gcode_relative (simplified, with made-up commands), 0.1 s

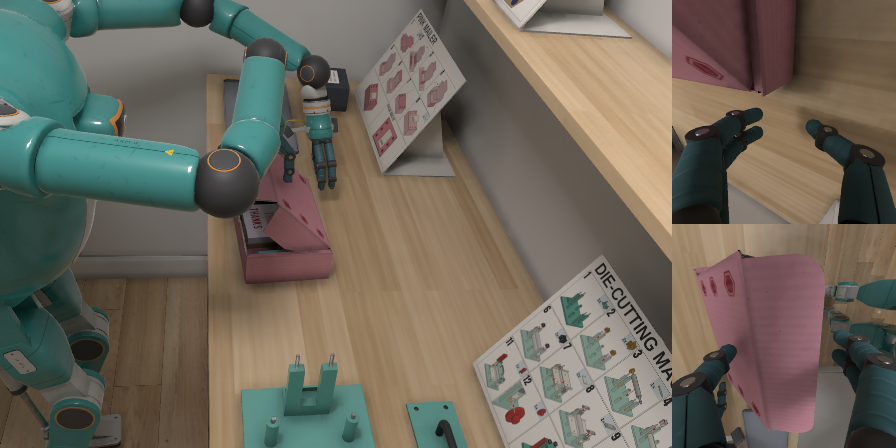R 425 -49 1003, -2 0 -100, -100 -5 2, 108, tips 0 -63 146, 12 62 147, -12 62 146. L 598 116 878, 12 -41 -90, -1 91 -41, 47, tips 0 33 145, 12 -31 147, -12 -31 147. Base. Camera 292 -1074 1723, 22 75 -62, 97 -18 13

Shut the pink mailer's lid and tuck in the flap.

T1 G91 G1 X-0.4 Y0.2 Z-5.2 A0.0 B0.0 C0.0 S107.2
T2 G91 G1 X-1.2 Y-19.4 Z-2.3 A0.0 B0.0 C0.0 S47.6
